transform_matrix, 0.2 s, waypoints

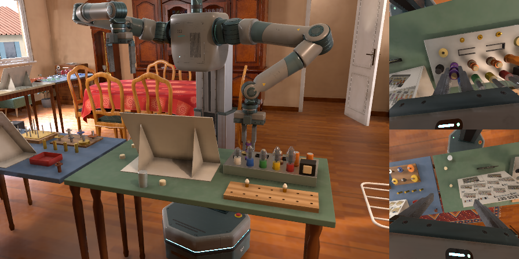R 512 -103 1235, 0 0 -100, 0 100 0, 128. L 317 452 899, 0 0 -100, -22 98 0, 26. Base. Camera 1523 1029 1394, -78 -56 -29, -58 81 -2
right matrix: -1.000 0.000 -0.002 0.512 0.000 1.000 -0.002 -0.103 0.002 -0.002 -1.000 1.235; gripper: 0.128
left matrix: -0.975 -0.222 -0.004 0.317 -0.222 0.975 0.000 0.452 0.004 0.000 -1.000 0.899; gripper: 0.026
base: 0.000 0.000 0.000

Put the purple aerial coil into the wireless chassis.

right matrix: -1.000 0.000 -0.001 0.512 0.000 1.000 -0.002 -0.103 0.001 -0.002 -1.000 1.236
left matrix: -0.975 -0.221 -0.004 0.318 -0.221 0.975 0.000 0.452 0.004 0.001 -1.000 0.892; gripper: 0.000
